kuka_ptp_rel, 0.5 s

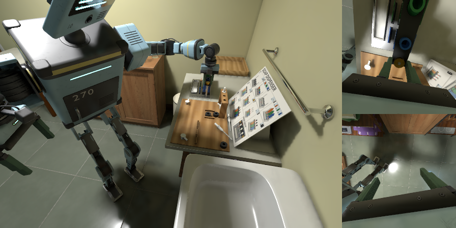R joints 123 70 -69 134 -73 98 -162, 363 -274 296, 10 12 -99, 75 -66 -1, 110. L joints -14 72 49 97 77 -97 -64, 326 644 127, 1 1 -100, 83 55 1, 35. Torso joints 397. Base. Camera 823 -210 657, -54 54 -64, 72 70 -1

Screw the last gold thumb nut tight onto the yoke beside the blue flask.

R: PTP_REL {A1 -0.17, A2 0.03, A3 -0.13, A4 0.04, A5 -0.16, A6 -0.13, A7 -0.04}
L: PTP_REL {A1 3.65, A2 -0.82, A3 -2.24, A4 -0.45, A5 -1.33, A6 -1.62, A7 57.79}
SET_torso({t1 1.0})
